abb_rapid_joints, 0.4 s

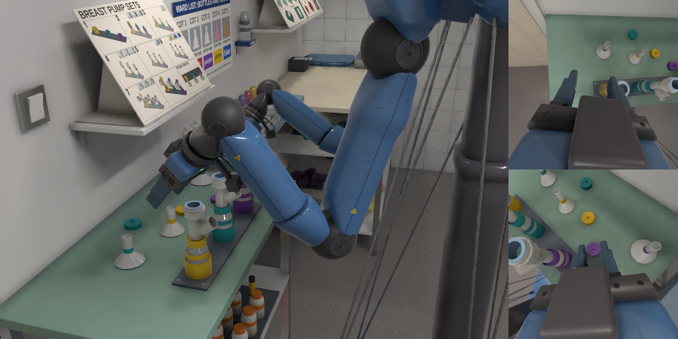R joints 11 8 114 40 -95 -50, 548 -164 959, 45 57 -69, 78 -62 0, 28. L joints 28 10 138 28 -113 -22, 485 324 1063, 63 -15 -76, -22 -97 1, 58. Torso joints 671. Base. Camera 44 1126 1485, 28 -88 -39, -95 -30 -2
T_ROB_R: MoveAbsJ [11.5,7.7,113.6,40.2,-94.8,-49.7], vmax, fine, tool0;
T_ROB_R: g_MoveTo 27.7;
T_ROB_L: MoveAbsJ [28.2,9.9,137.9,27.8,-112.6,-21.9], vmax, fine, tool0;
T_ROB_L: g_MoveTo 57.6;
Set_torso [671.2];
Set_base [0.0,0.0,0.0];

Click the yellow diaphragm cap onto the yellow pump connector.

T_ROB_R: MoveAbsJ [1.3,13.2,97.4,39.4,-82.9,-53.8], vmax, fine, tool0;
T_ROB_L: MoveAbsJ [38.7,12.6,129.6,39.6,-109.7,-34.0], vmax, fine, tool0;
Set_base [-0.2,0.1,0.0];
